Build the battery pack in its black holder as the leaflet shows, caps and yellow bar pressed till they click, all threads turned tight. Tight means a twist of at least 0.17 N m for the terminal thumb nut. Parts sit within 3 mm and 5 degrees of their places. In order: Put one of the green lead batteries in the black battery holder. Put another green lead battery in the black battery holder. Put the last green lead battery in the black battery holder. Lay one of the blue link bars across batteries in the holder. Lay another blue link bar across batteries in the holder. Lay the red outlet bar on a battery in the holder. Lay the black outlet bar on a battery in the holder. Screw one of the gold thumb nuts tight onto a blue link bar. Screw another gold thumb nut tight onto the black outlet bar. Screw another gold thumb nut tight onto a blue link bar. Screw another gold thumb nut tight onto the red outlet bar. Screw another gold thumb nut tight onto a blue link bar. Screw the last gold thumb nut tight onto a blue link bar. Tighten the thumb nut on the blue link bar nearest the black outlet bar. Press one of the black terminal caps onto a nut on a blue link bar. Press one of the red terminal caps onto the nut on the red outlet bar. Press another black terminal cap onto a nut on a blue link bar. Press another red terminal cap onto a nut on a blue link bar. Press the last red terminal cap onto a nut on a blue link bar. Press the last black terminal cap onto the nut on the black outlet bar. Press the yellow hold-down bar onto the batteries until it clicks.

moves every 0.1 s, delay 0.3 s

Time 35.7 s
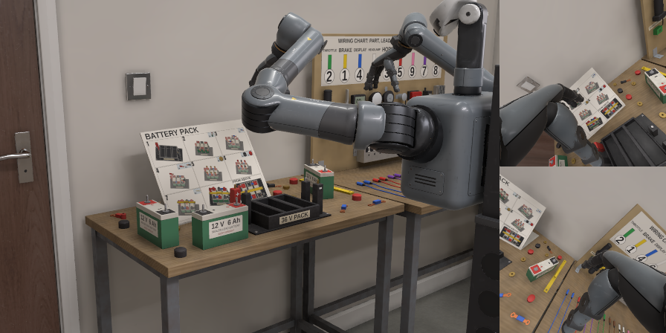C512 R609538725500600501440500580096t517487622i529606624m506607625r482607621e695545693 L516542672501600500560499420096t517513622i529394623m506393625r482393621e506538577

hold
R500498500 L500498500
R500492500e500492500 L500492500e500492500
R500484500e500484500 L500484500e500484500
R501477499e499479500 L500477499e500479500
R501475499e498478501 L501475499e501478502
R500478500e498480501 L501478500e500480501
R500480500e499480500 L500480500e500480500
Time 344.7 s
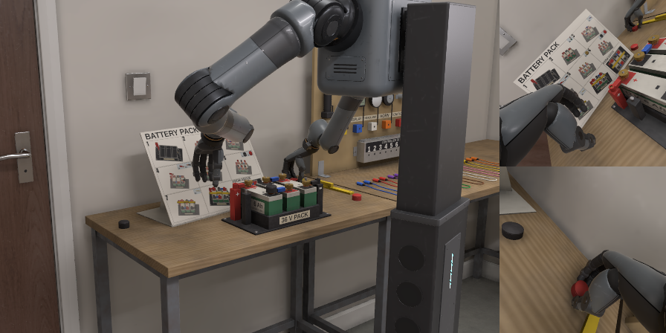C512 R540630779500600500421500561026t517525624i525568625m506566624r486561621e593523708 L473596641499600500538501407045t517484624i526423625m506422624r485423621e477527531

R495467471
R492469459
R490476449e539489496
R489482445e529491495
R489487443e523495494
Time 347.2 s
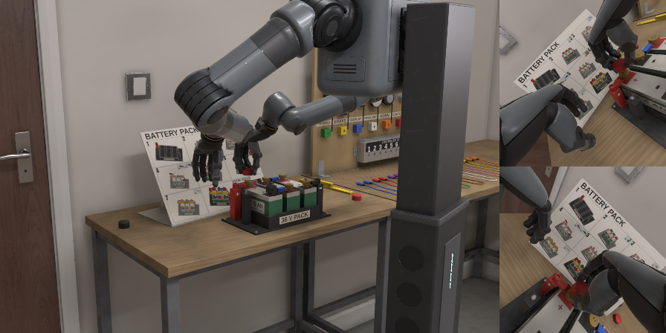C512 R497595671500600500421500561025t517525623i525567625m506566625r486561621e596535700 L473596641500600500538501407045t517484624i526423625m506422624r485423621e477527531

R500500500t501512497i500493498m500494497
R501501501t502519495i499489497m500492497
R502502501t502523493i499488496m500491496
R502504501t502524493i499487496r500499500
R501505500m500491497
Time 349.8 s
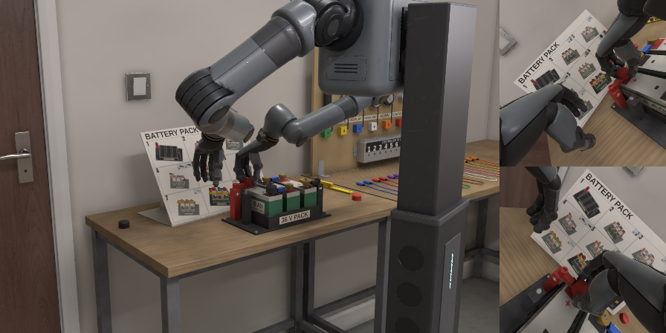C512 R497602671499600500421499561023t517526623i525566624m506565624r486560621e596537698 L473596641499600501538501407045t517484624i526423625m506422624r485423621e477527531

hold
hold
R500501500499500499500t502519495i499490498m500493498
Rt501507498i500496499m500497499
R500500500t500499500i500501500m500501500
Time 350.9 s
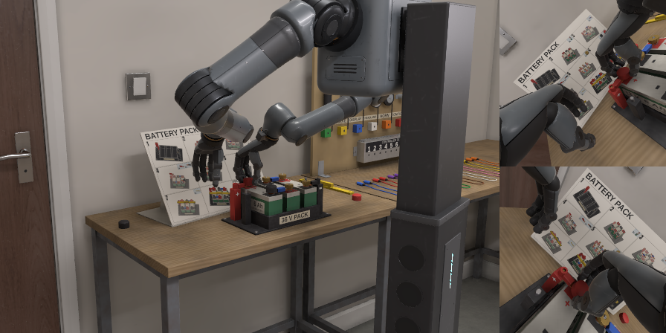C512 R497602671500600500421500561028t517523624i525568625m506567624r486562621e597536699 L473596641500600500538501407045t517484624i526423625m506422624r485423621e477527531

R521490542500504500500i500504500r499509500e527479515
R526497551500505500500e531475515
R528501555500505500500r500502500e532475512
R529505556500505500500e530476509
R527507555501505500500e526478506
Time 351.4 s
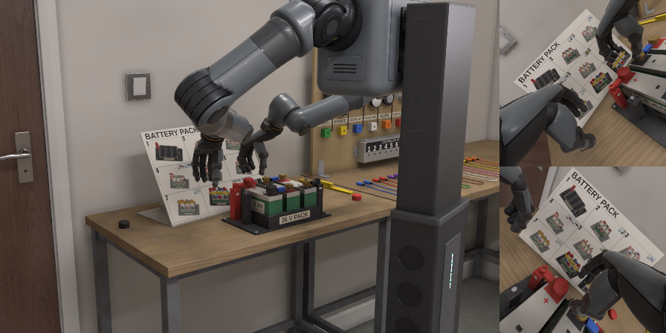C512 R503596682500600500423500563045t517516624i526578625m506577625r485575621e604530704 L473596641500600501538501407045t517484624i526423625m506422624r485423621e477527531

R527510554501505500500e522481504
R526511554500504500500
R522514555500503500500
R513517555500502500500
R498523550500499500500
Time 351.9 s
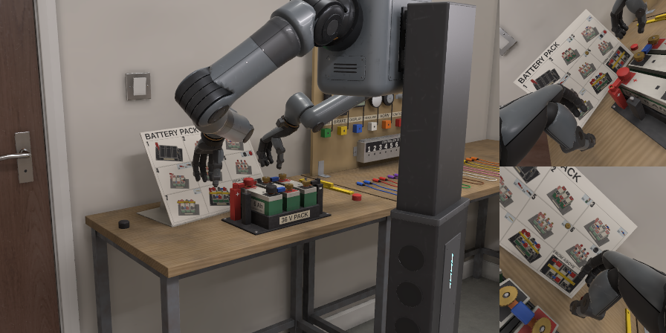C512 R517599712500600500429500570045t517516624i526578625m506578625r485577621e619518708 L473596641500600500538501407045t517484624i526423625m506422624r485423621e477527531

R481526542501495501500
R473526532501492500500e464515501
R473523523500492500500e463512500
R479519514500494501500e471512497
R488517507501496501500
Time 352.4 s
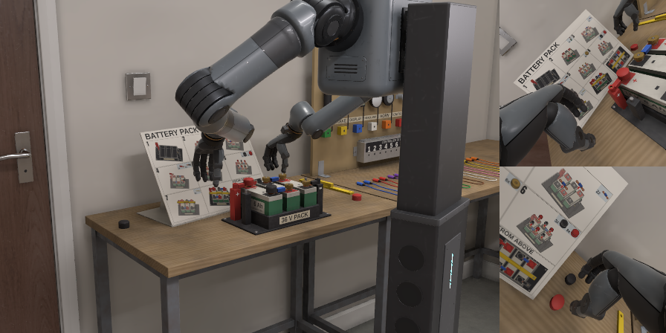C512 R520610740500600499429500570045t517516624i526577625m506578625r485577621e616519709 L473596641499600500538501407045t517484624i526423625m506422624r485423621e477527531

R495510502
hold
hold
hold
R499500500
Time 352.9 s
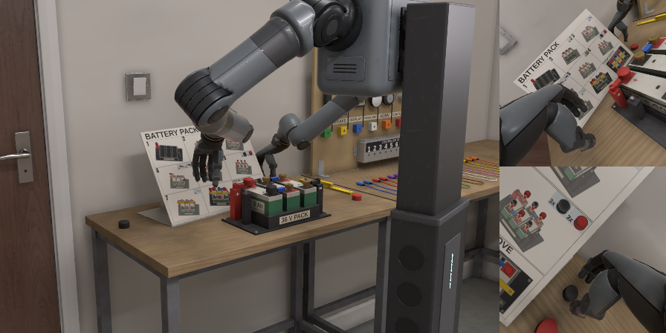C512 R510620748500600500422500562045t517516624i526577625m506578625r485577621e602524708 L473596641499600500538501407045t517484624i526423625m506422624r485423621e477527531

hold
R499504499
R499510499500500499500
R499516499
R499518499
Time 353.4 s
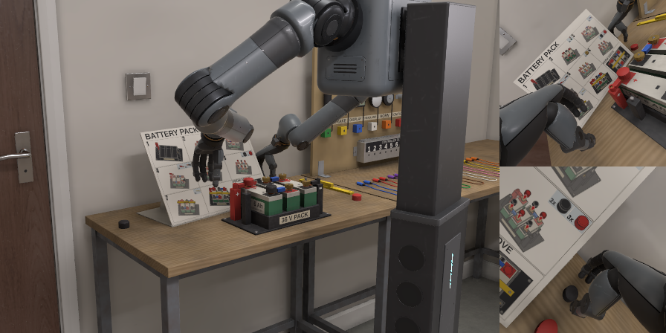C512 R510620748500600500422500563045t517516624i526577625m506578625r485577621e602524707 L473596641500600500538501407045t517484624i526423625m506422624r485423621e477527531

R500517499
R500513500
R500508500
hold
R501503499
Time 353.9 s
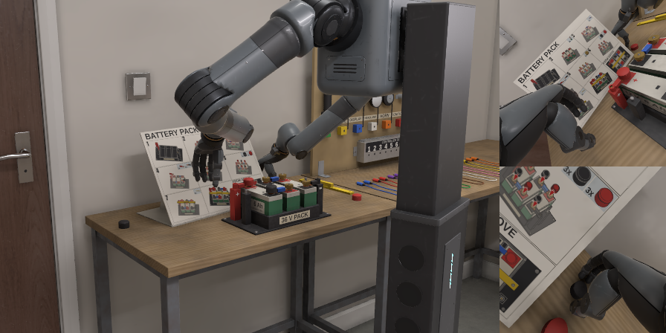C512 R510628748501600500422501563045t517516624i526577625m506578625r485577621e598530704 L473596641500600500538501407045t517484624i526423625m506422624r485423621e477527531

hold
hold
Rt500505500i500495500m500495500r500495500
hold
Rt500505500m500495500
Rt500505500i500495500m500495500r500496500
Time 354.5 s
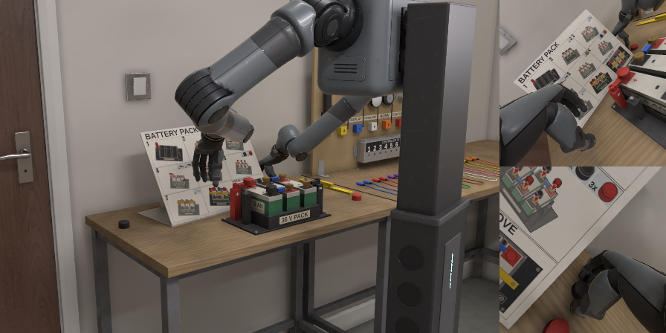C512 R509629748500600500422500563045t517516624i526577625m506578624r485577621e597531703 L473596641499600501538501407045t517484624i526423625m506422624r485423621e477527531

Ri500495500m500495500r500496500
Rt501505500m500495500r500496500
Rt501505500i499494500m500495500r500496500
Rt500505500m500495500r500496500
Rt500506500i499494500m500495500r500496500
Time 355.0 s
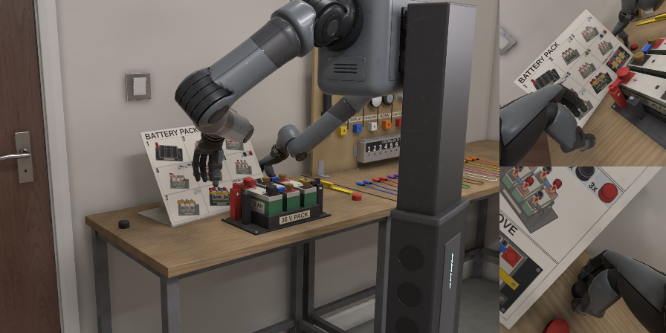C512 R509629748500600500422500563034t516520624i526573625m506570624r485570621e597531703 L473596641499600501538501407045t517484624i526423625m506422624r485423621e477527531

Rt500501500i499493500m500500499r500496500
Ri499493499m500501499r500496500
Rt500503499i500497499m500499499r500495500
Rt501508499i500496499m500497500
Rt501512498i500495499m500496500
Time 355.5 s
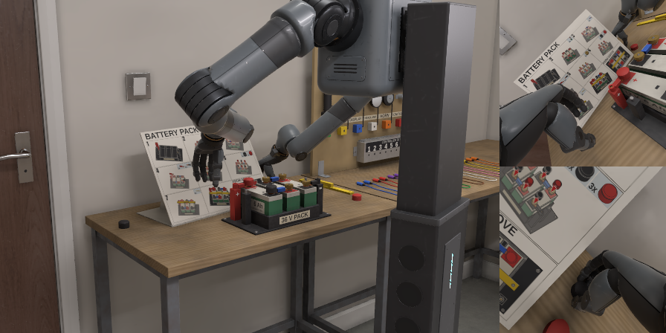C512 R509629748500600500422500563027t517523624i525568625m506565625r486564621e597531703 L473596641499600501538501407045t517484624i526423625m506422624r485423621e477527531

Rt501514497i499493498m500496499
Ri499492498m500495498
R501496500r500499500
R501483500
R499466501
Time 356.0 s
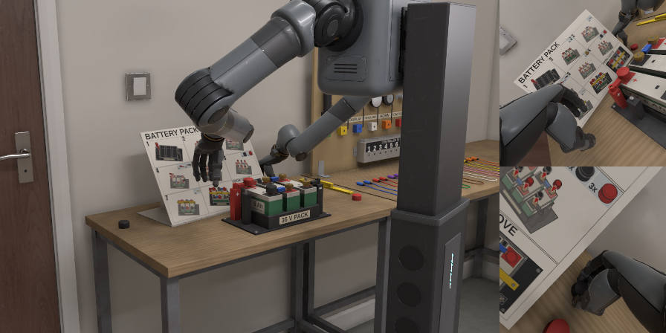C512 R509629748500600500422500563025t517525624i525567625m506566625r486559621e597531703 L473596641499600501538501407045t517484624i526423625m506422624r485423621e477527531

R499452500e517466519
R499443500e517460520
R499438500e517458517
R501438495499499500500e519458513
R504439488e520460509
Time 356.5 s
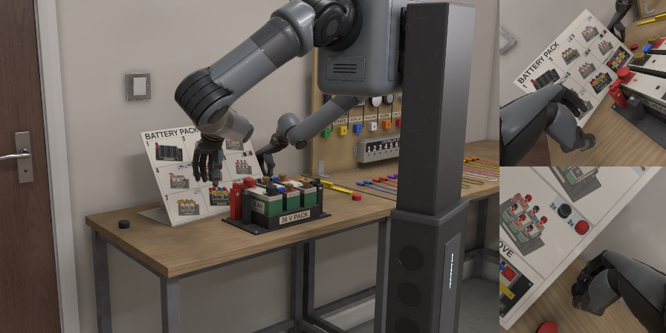C512 R509616748500600500422500563024t516525624i525566625m506565625r486558621e603522709 L473596641500600500538501407045t517484624i526423625m506422624r485423621e477527531

R510452474e522467504
R516470457
R519490445
R517505441500499499500
R511513440
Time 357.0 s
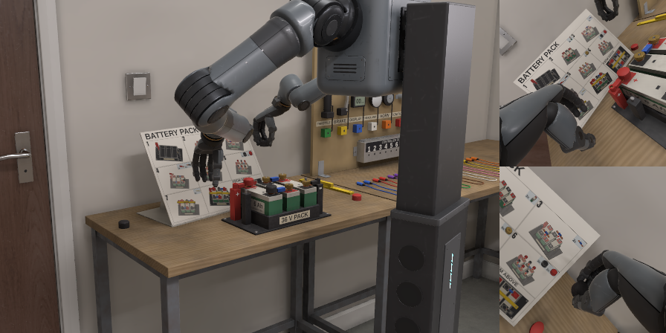C512 R512584742500600500422500562024t516525624i525566625m506565625r486558621e615501715 L473596641500600500538501407045t517484624i526423625m506422624r485423621e477527531

R502515438
R493515439499499500500e488526497
R486514443
R484513449
R485513455
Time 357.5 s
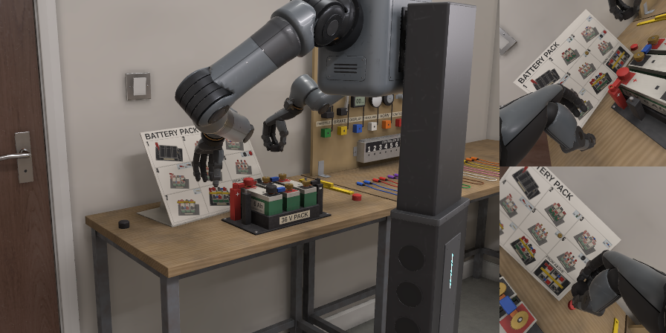C512 R519585710500600501421500562024t516525624i525566625m506565625r486558621e622505712 L473596641499600500538501407045t517484624i526423625m506422624r485423621e477527531

R488514467
R493518480
R497515491
R500507497t502512497m500494498
hold
